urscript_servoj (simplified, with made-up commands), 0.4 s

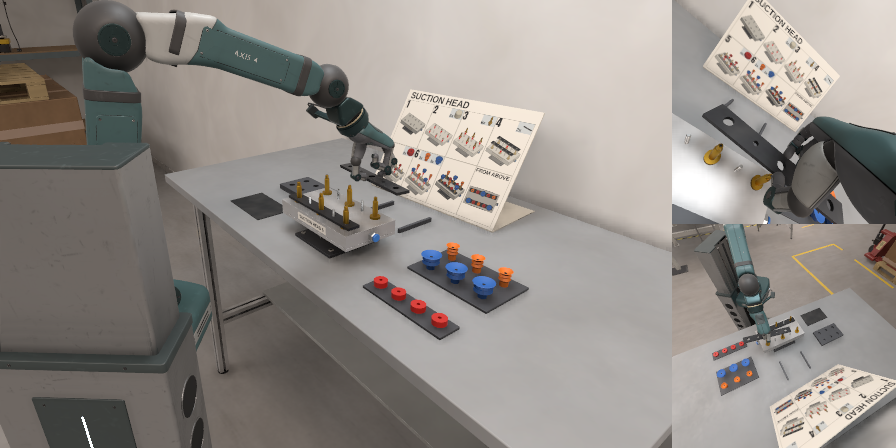R joints 60 0 112 32 0, 319 -420 159, 0 1 -100, 49 -87 -1, 15, tips 18 26 107, 17 66 108, 6 45 63. Torso joints 480. Base. Camera -639 -385 511, 90 4 -43, 4 -100 -1
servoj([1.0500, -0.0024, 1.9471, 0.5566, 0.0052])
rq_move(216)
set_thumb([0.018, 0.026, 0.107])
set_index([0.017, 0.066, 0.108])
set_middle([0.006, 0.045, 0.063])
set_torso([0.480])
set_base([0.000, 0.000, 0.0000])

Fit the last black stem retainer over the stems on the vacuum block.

servoj([0.8993, 0.0070, 1.9780, 0.5188, 0.0133])
rq_move(255)
set_thumb([0.019, 0.040, 0.101])
set_index([0.020, 0.052, 0.101])
